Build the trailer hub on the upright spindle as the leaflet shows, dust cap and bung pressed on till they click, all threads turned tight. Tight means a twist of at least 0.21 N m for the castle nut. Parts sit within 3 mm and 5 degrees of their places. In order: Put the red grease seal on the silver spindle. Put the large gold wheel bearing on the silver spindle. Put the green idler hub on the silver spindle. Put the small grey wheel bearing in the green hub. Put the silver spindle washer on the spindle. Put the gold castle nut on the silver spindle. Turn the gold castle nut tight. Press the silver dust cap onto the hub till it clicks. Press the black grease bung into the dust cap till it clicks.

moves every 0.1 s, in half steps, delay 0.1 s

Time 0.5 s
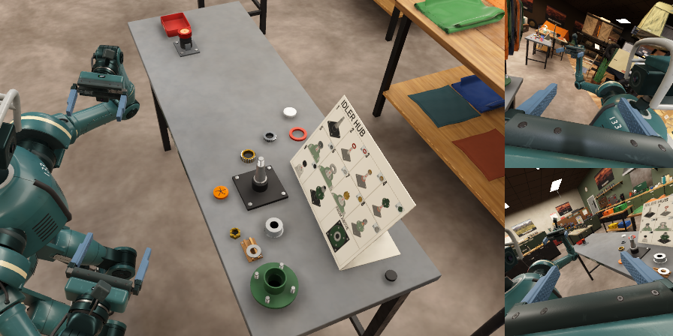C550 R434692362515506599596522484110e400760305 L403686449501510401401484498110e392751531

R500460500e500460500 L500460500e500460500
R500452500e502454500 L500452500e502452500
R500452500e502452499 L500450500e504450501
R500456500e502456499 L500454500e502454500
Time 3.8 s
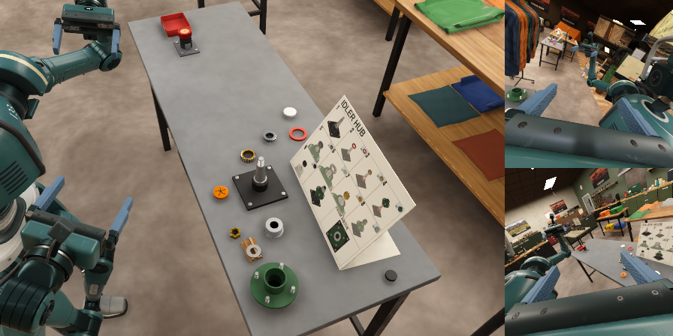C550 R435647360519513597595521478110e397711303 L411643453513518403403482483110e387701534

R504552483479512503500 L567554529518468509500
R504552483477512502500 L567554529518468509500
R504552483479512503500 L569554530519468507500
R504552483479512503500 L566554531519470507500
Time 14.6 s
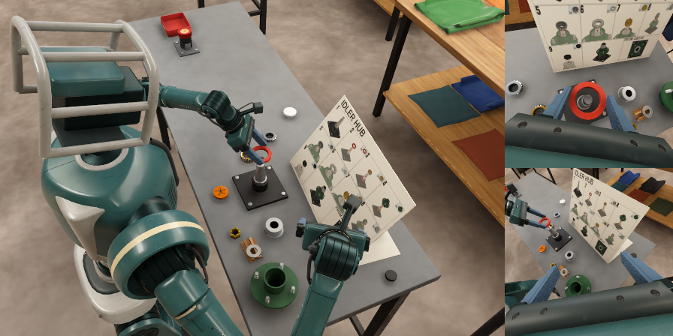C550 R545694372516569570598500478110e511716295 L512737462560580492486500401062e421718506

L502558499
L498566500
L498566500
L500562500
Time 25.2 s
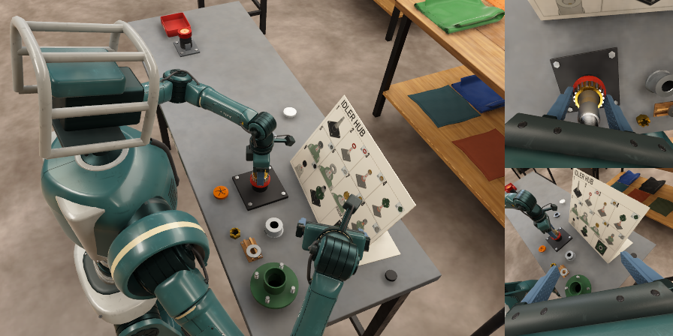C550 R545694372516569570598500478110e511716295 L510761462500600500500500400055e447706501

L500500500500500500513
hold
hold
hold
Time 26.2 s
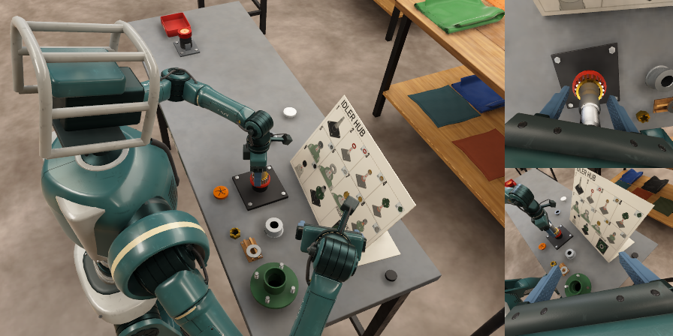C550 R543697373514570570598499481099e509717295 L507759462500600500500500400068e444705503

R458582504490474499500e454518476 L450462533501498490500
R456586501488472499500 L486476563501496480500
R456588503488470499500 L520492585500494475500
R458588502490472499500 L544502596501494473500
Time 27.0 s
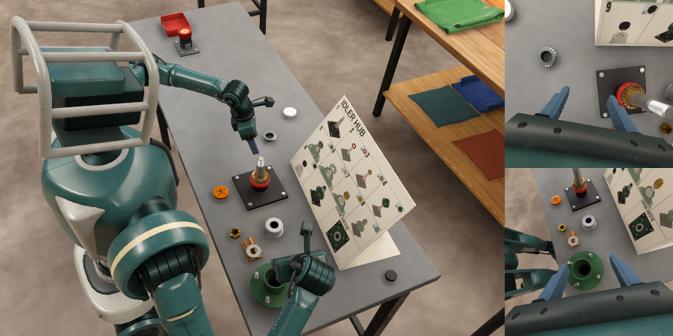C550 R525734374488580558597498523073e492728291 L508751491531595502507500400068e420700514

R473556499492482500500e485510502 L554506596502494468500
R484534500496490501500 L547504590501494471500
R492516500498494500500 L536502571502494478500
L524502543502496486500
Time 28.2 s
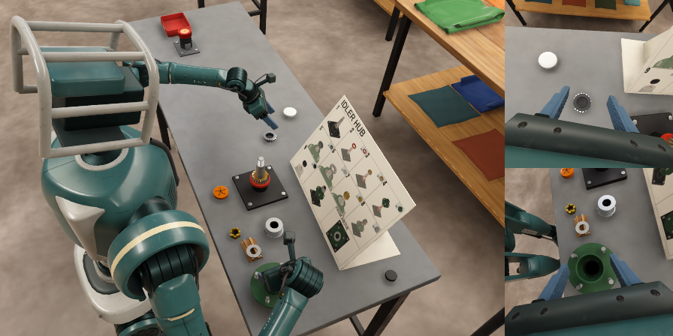C550 R519751375480584550593500537073e487730291 L522753518557582507513500401068e416703514

R499546506
R498544501
R498536500
R500526500
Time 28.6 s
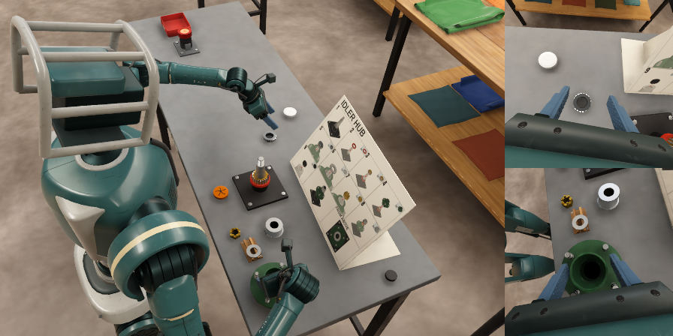C550 R518761376480584550593501537073e483732291 L522753518557582507513500401068e416703514

R500514500
hold
hold
R500500500500500500460
R500500500500500500460
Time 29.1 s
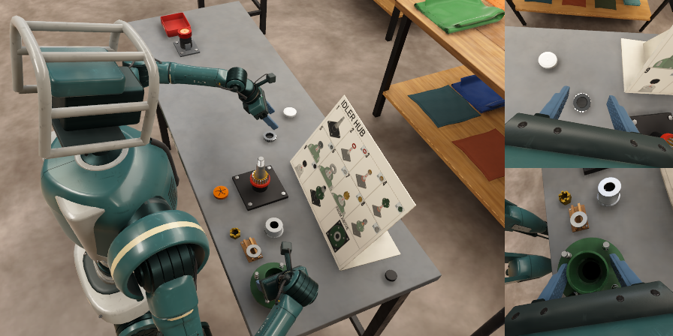C550 R518763376480584551593501537073e482733291 L522753518557582507513500401068e416703514

R500500500500500500460
R500500500500500500460
R502500500500500498490
R502500500500500500490
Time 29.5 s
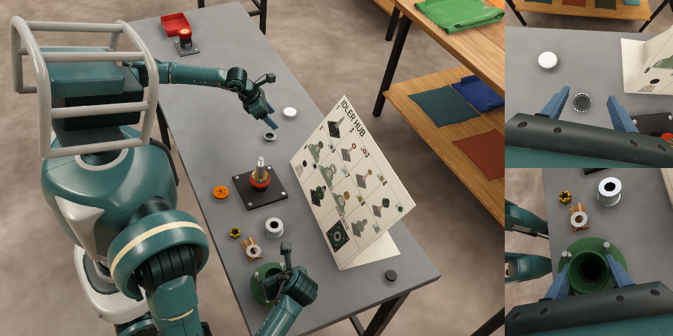C550 R518763376480584551593500537059e482733291 L522753518557582507513500401068e416703514

R502498500500500500490
R502490500e501502504
R502474500e507500504
R501446502e522494503
R501418511
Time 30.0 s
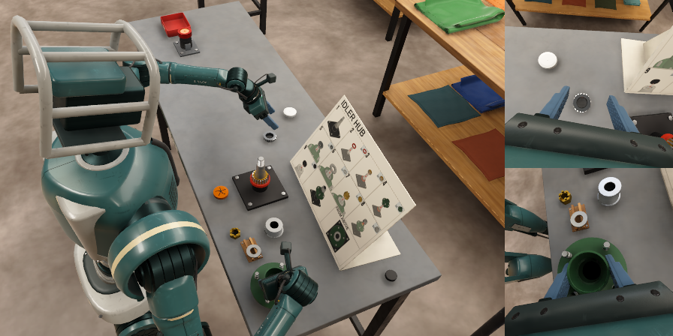C550 R518763376480584550593501537059e482733292 L522753518557582507513500401068e416703514

R505398530
R505398553
R506406567
R504412573e592484567
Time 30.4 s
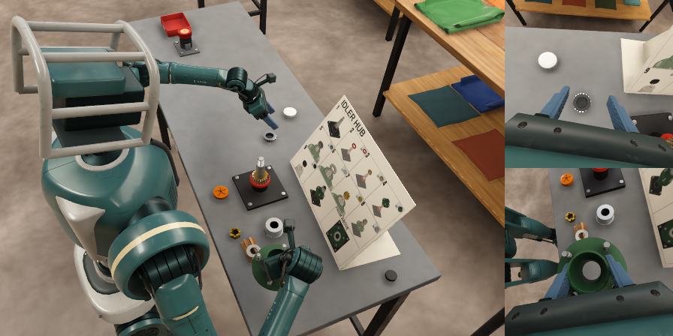C550 R519744382480584550593501537059e495731297 L522753518557582507513500401068e416703514

R504410573e595466565
R507412572e590456568
R506414576502498499500e587448574
R503416579e579442580
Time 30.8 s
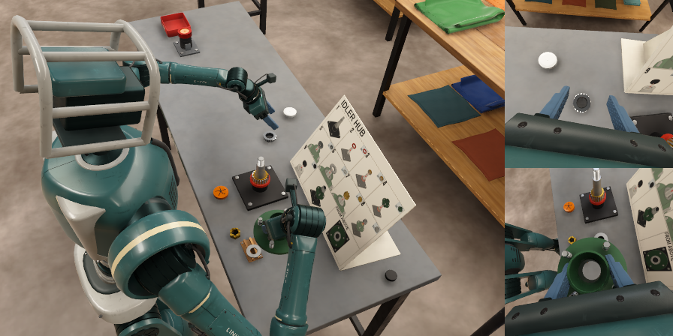C550 R519727398479584550593501537059e515726312 L522753518557582507513500401068e416703514

R500424582e563446584
R496434588e546460594
R489462592e525480595
R480494594e507498586
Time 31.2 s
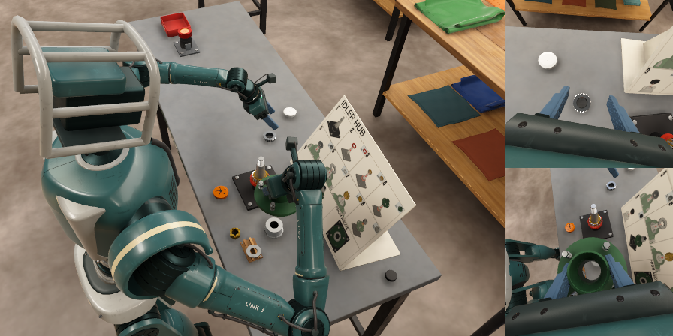C550 R519713417479584549593501538059e529715332 L522753518557582507513500401068e416703514

R474516593e495510577
R475526591e490512572
R480522596e489504576
R487512602
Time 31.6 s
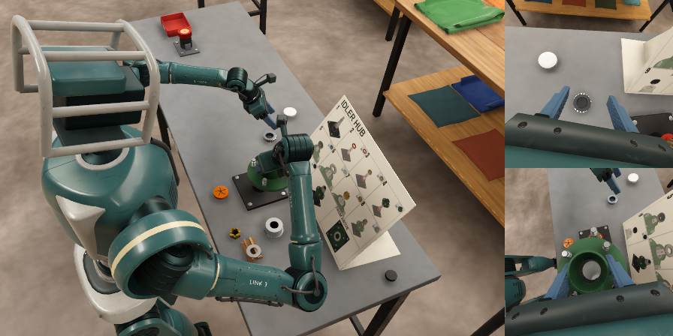C550 R514718437479584550593501538059e529716349 L522753518557582507513500401068e416703514

R490502603
R490496595
R494492573
R496490547
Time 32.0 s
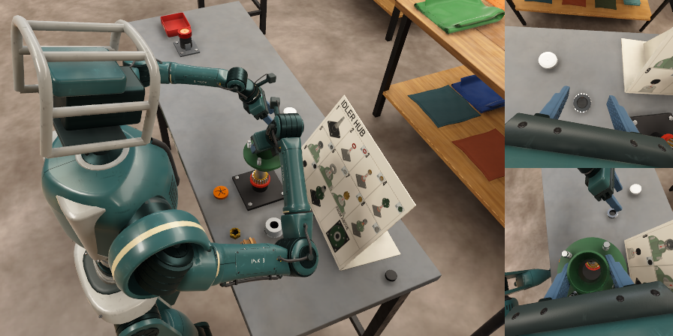C550 R512723460479585549593501538059e526714367 L522753518557582507513499401068e416703514

R499486518502498499500
R499484504
hold
hold
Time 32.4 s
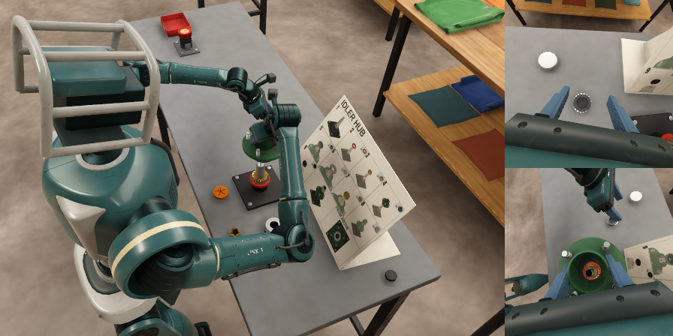C550 R511723466479584549592500538059e524712373 L522753518557582507513499401068e416703514

hold
R501488496502500500500
R498494493
R491504485
R488520482502498500500
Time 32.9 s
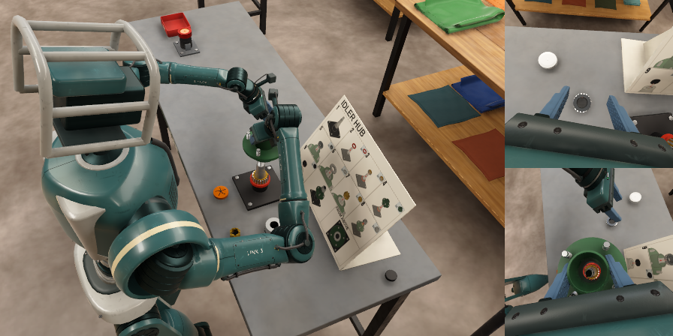C550 R512723466479584550592500538059e524713372 L522753518557582507513499401068e416703514

R491538487
R496552493
R499556496
R499554498e483532487
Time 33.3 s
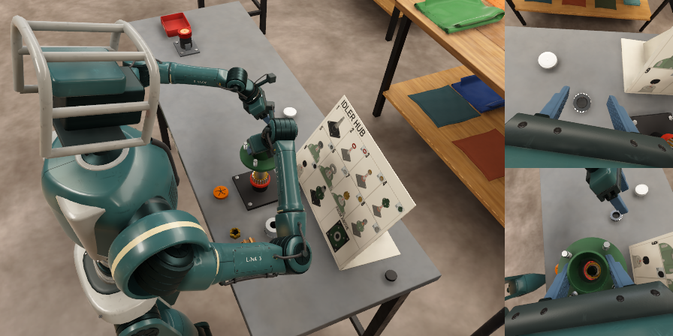C550 R510733464479584550592500539059e523718368 L522753518557582507513499401068e416703514

R499550498e482528491
R499540498e488518491
R499526496e494512492
R499514496e497506495
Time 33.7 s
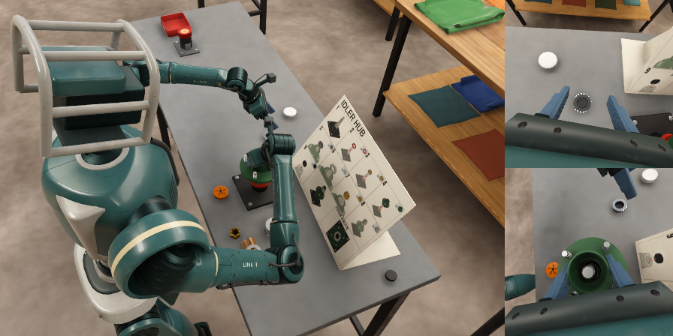C550 R510747464479584550592500539059e519725365 L522753518557582507513499401068e416703514

R499508498e499504498
R499504498e500502498
Re500502498
hold
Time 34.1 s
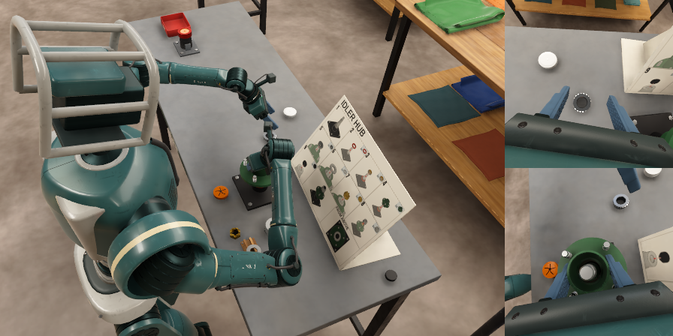C550 R510750464479584550592500539059e518726364 L522753518557582507513500401068e416703514

hold
R500490498500500500500
hold
hold
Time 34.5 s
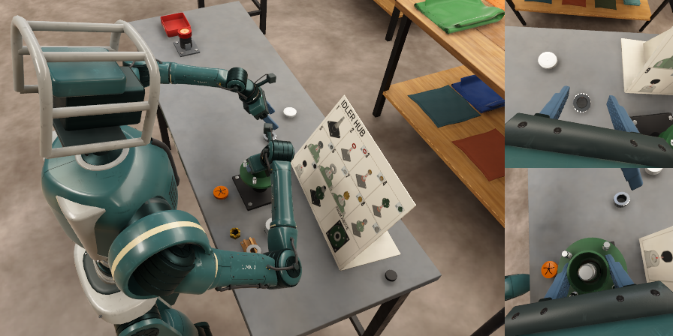C550 R510752464478584550592500539059e518726364 L522753518557582507513499401068e416703514

R500498500500500500513
hold
hold
hold
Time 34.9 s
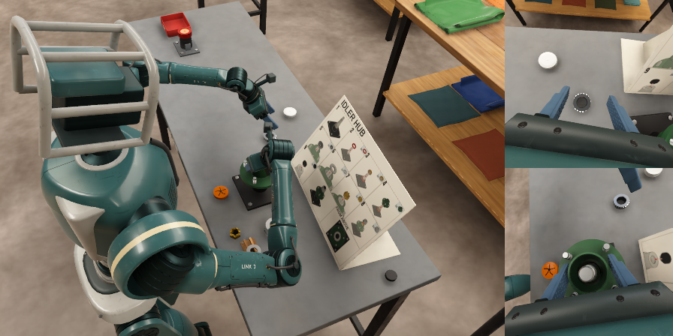C550 R510751464478584550592500539071e518726364 L522752518557582507513500401068e416703514

hold
R499504498500500500500
hold
hold
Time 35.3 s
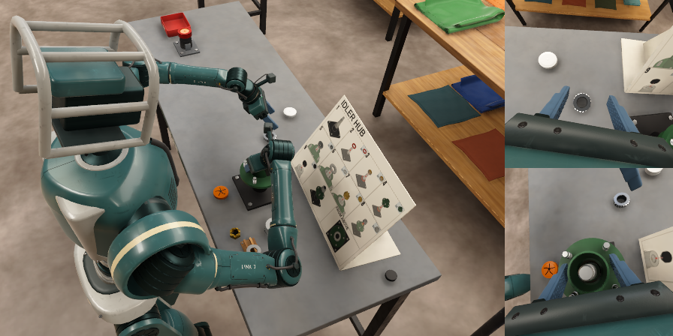C550 R510751464478584550592500539072e518726364 L522753518557582507513500401068e416703514

hold
R503486497 L496510499500500500497
R505466489 L492522500
R509436482 L485542500
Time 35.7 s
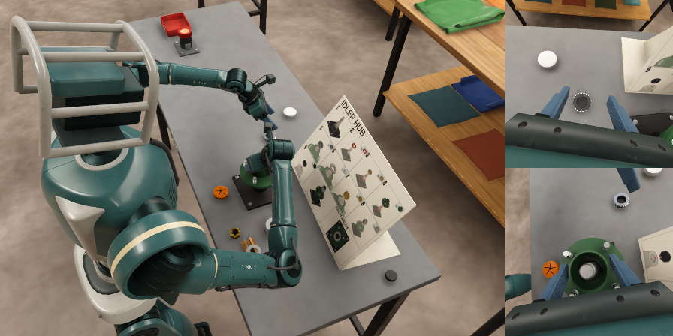C550 R510749463478584550592500539072e519726364 L522754518557582507513500401065e416703514

R516418471 L481554501
R531430452500504500500 L485546500
R547452436500508500500 L490528499
R558472424500512500500 L494514499
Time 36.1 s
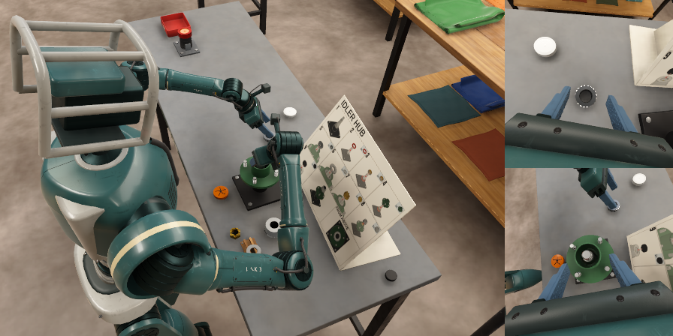C550 R515734455480584551593500537072e524721360 L518764518557582507513500401065e413706514

R566486418500514500500
R568494418500512502500 L500500500
R570494421500512502500e503498424
R574496428500514500500
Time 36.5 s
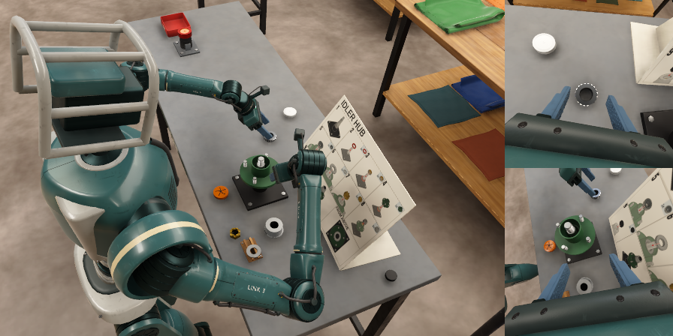C550 R529731436484583553596500528072e528719343 L518765518557582507513500401065e413707513

R584500439500514500500
R592504463500514500500
R594506487500512500500
R575506498500510500500
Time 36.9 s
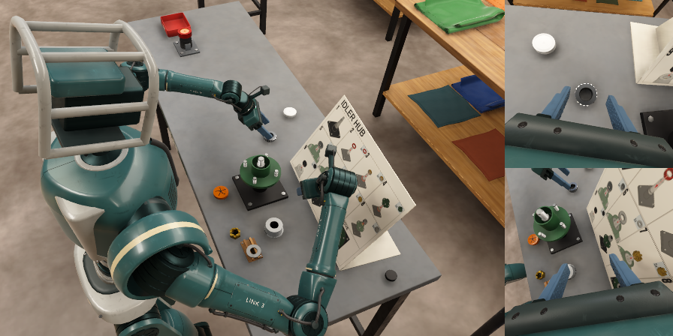C550 R548731425490583555598500517072e528717331 L518765518557582507513500401065e413707513

R547504502
R520502501
R506500501500502498500
hold
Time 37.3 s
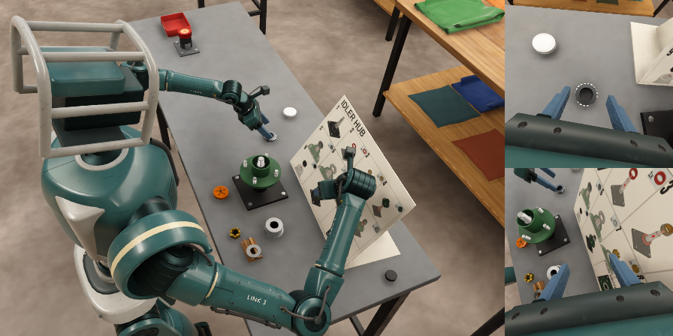C550 R557731425492583555599500514072e529715333 L518765518557582507513500401065e413707513

hold
L508514502e511500499
L516530504
L513536505
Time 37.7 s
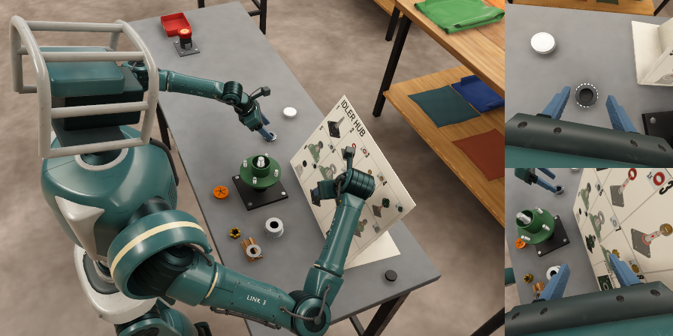C550 R557731425493583556599500513072e529715333 L519767518557582507513500401065e414707513

L507534504
L504518501
L500506500
hold
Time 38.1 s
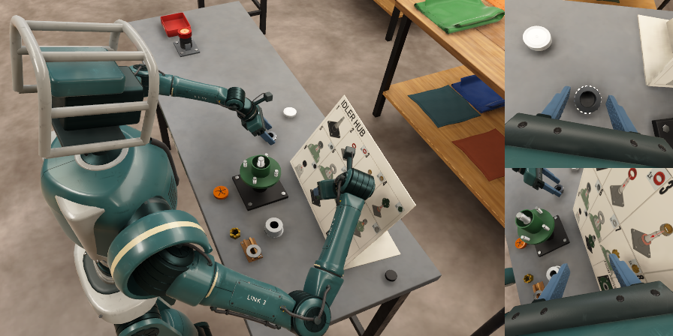C550 R557731425493583556599500513072e529715333 L521773519557582507513500401065e417709512

hold
L500500500500500500460
L500500500500500500460
L500500500500500500460
L500500500500500500460
L500500500500500500460
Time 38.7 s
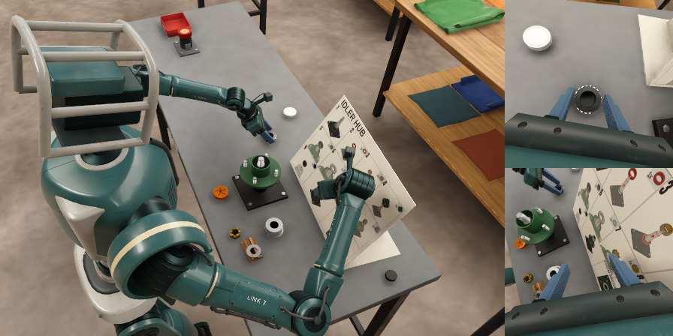C550 R557731425493583556599500513072e529715333 L521773519557582507513500401050e417709512

L500500500500500500490
L500492500500500500490
L500476500500500500490
L497454489
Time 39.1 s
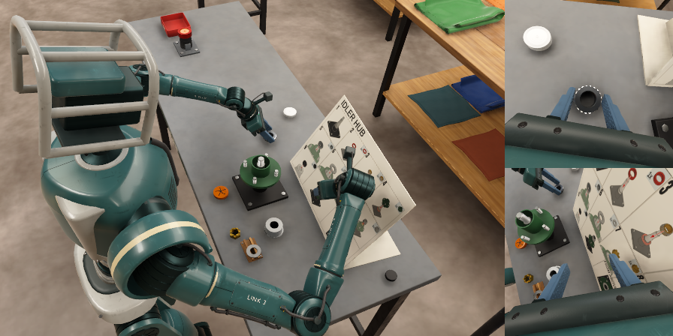C550 R557731425493583556599500513072e529715333 L521772519557582507513500401049e417709512

L486434466502502500500
L479426445502506500500
L472428431500506500500
L470432424498506500500
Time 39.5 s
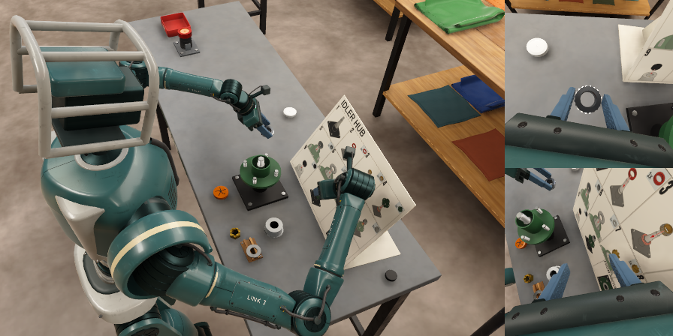C550 R557731425493583556599500514072e529715333 L517758510557582507511501401049e413705514

L471434420498506500500
L471436418500506500500
L472438415500506500500
L474442415500506502500e511484505
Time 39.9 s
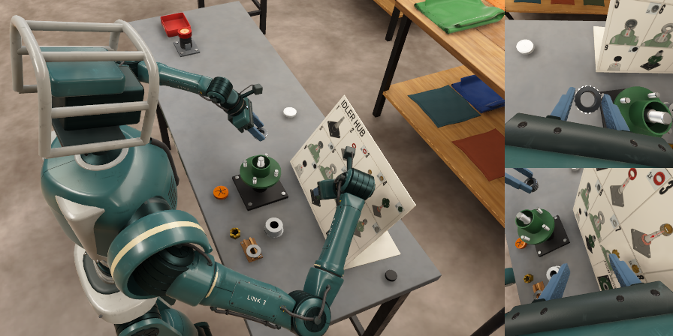C550 R557731425493583556599500514072e529715333 L510743492558582504507500400049e408701516

L475446411500506502500e524484504
L472458406500506500500
L472474406500506500500
L475490419498506500500
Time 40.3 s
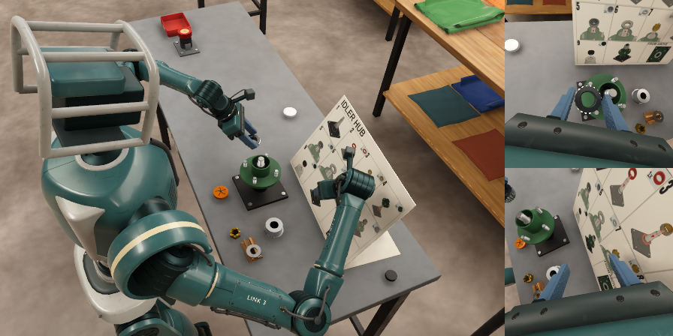C550 R557731425493583556599500514072e529715333 L505733473557582502502501400049e413698516

L483504444
L491508471
L495504486
hold
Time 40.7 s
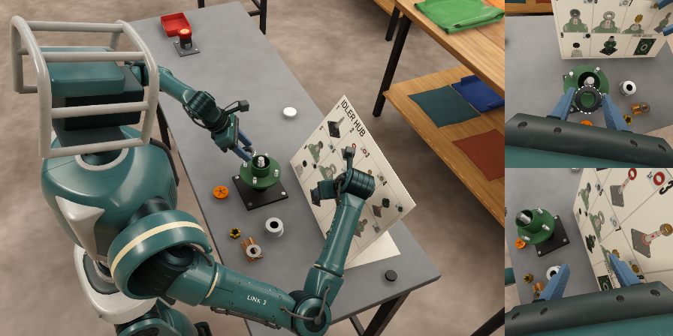C550 R557731425493583556599500514072e529715333 L501733462558582500500500400049e418701515

L500500500
hold
L508500502
L520502501
L535504501
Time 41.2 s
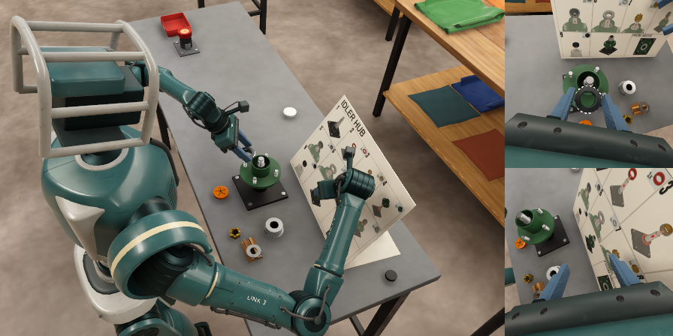C550 R557731425493583556599500514072e529715333 L502734462557582500500500400049e418702514

L549508502
L545512501
L523518500
L506522500
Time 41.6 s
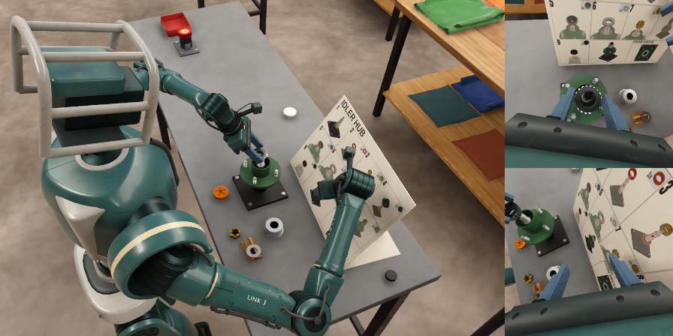C550 R557732425493583556599500513072e529715333 L511735462557582500500500400049e425703512

L500524500
L500522500
L500520500
L500514500
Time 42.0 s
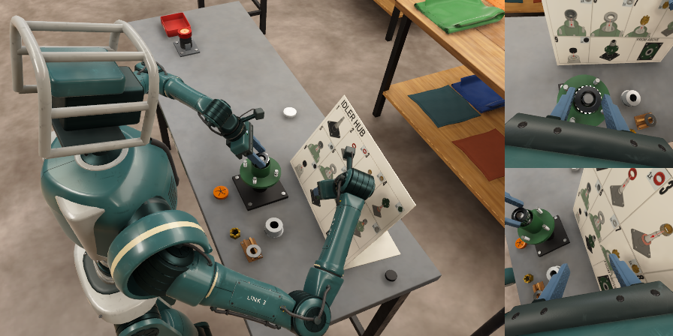C550 R557731425493583556599500514072e529715333 L512741462558582500500500400049e425706511

hold
hold
L500500500500500500510
L500500500500500500509
